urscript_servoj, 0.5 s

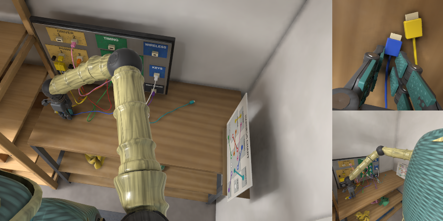R joints 94 5 47 78 -75 -51 -3, 770 71 782, -1 -3 -100, 93 -36 0, 21. Torso joints 760. Camera 33 -214 1954, 49 -17 -85, -21 -98 8
servoj([1.6324, 0.0941, 0.8162, 1.3686, -1.3107, -0.8952, -0.0530])
rq_move(208)
set_torso([0.760])

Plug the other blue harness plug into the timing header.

servoj([1.6961, 0.0984, 0.7992, 1.4841, -1.3380, -0.8749, 0.1361])
rq_move(255)
set_torso([0.762])
